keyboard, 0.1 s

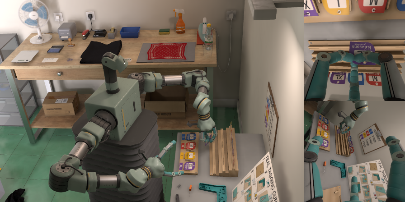R -7 1106 1211, 64 20 74, 74 -40 -54, 142, tips 0 -82 147, 71 41 147, -71 41 147. L 210 1291 1535, 15 98 -9, -34 13 93, 1, tips 0 9 133, 9 -4 133, -6 -4 145. Base. Camera 1383, -4 55 83, 100 8 0

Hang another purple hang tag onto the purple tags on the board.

L> a13 f4 s16 j7 x1
